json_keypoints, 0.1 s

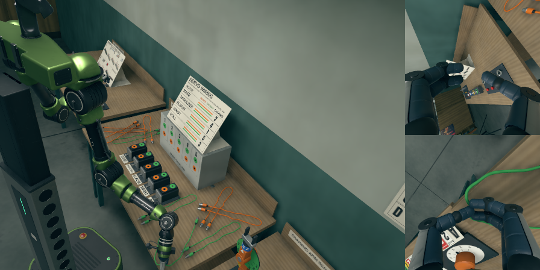R 82 -658 38, 0 0 -100, 85 52 0, 0, tips 0 -5 128, 12 3 131, -12 4 130. L 660 402 335, 83 25 -49, -48 -10 -87, 30, tips 0 24 130, 12 -22 130, -12 -22 130. Base. Camera -526 -1141 1359, 69 42 -59, 59 -80 11
{"right": {"points": [82.3, -658.1, 157.8, 73.7, -662.8, 37.8, 90.8, -652.4, 37.8], "thumb": [0.0, -5.4, 127.5], "index": [11.5, 3.5, 131.4], "middle": [-11.5, 3.8, 130.2]}, "left": {"points": [560.7, 371.9, 394.7, 648.5, 399.6, 313.8, 672.5, 404.8, 356.9], "thumb": [0.0, 24.2, 129.7], "index": [11.5, -22.5, 130.5], "middle": [-11.5, -22.5, 130.5]}, "base": [0.0, 0.0, 0.000]}

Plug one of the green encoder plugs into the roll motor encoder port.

{"right": {"thumb": [0.0, 12.3, 112.8], "index": [11.5, -12.2, 118.4], "middle": [-11.5, -11.7, 118.5]}, "left": {"points": [560.7, 371.9, 394.8, 648.5, 399.7, 313.9, 672.5, 404.9, 356.9], "thumb": [0.0, 24.2, 128.9], "index": [11.5, -22.6, 130.3], "middle": [-11.5, -22.6, 130.3]}}
